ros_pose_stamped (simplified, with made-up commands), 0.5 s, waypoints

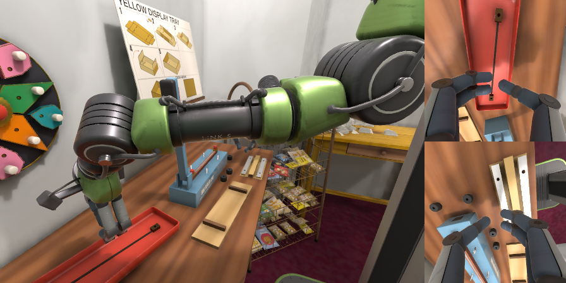R 433 -126 84, 3 -1 -100, -99 17 -3, 17, tips 0 -17 146, 12 17 147, -12 16 146. L 589 389 78, 7 -2 -100, 93 -35 7, 9, tips 0 14 129, 12 -13 131, -12 -13 131. Base. Camera 296 620 382, 31 -88 -35, -94 -34 2
right_pose: {position: {x: 0.4330, y: -0.1263, z: 0.0835}, orientation: {x: -0.645, y: 0.764, z: -0.015, w: 0.007}}
right_gripper: {position: 0.0167}
right_thumb: {thumb_x: 0.0000, thumb_y: -0.0170, thumb_z: 0.1455}
right_index: {index_x: 0.0115, index_y: 0.0173, index_z: 0.1467}
right_middle: {middle_x: -0.0115, middle_y: 0.0163, middle_z: 0.1465}
left_pose: {position: {x: 0.5888, y: 0.3891, z: 0.0780}, orientation: {x: 0.823, y: 0.568, z: 0.020, w: 0.028}}
left_gripper: {position: 0.0090}
left_thumb: {thumb_x: 0.0000, thumb_y: 0.0135, thumb_z: 0.1294}
left_index: {index_x: 0.0115, index_y: -0.0125, index_z: 0.1306}
left_middle: {middle_x: -0.0115, middle_y: -0.0126, middle_z: 0.1306}
base: {forward: 0.0000, left: 0.0000, turn_left: 0.000}

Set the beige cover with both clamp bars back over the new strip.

right_pose: {position: {x: 0.3922, y: -0.1339, z: 0.0607}, orientation: {x: -0.691, y: 0.723, z: 0.007, w: -0.009}}
right_gripper: {position: 0.0056}
right_thumb: {thumb_x: 0.0000, thumb_y: -0.0120, thumb_z: 0.1452}
right_index: {index_x: 0.0115, index_y: 0.0124, index_z: 0.1460}
right_middle: {middle_x: -0.0115, middle_y: 0.0113, middle_z: 0.1464}
left_gripper: {position: 0.0091}
left_thumb: {thumb_x: 0.0000, thumb_y: 0.0141, thumb_z: 0.1292}
left_index: {index_x: 0.0115, index_y: -0.0120, index_z: 0.1300}
left_middle: {middle_x: -0.0115, middle_y: -0.0121, middle_z: 0.1300}
